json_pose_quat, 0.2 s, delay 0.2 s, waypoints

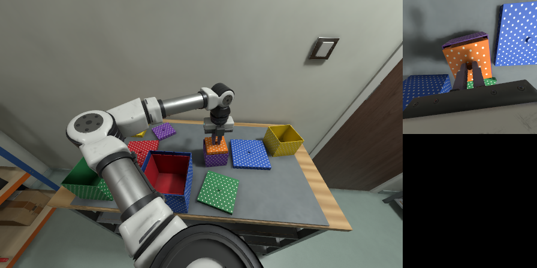R 687 -25 128, -1 1 -100, 19 -98 -1, 12. Base. Camera 252 6 588, 72 6 -69, 8 -100 0
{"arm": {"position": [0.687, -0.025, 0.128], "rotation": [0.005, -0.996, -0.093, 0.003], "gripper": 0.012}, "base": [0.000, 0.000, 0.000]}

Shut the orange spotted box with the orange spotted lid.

{"arm": {"position": [0.687, -0.025, 0.105], "rotation": [0.003, -0.995, -0.098, 0.002], "gripper": 0.000}}
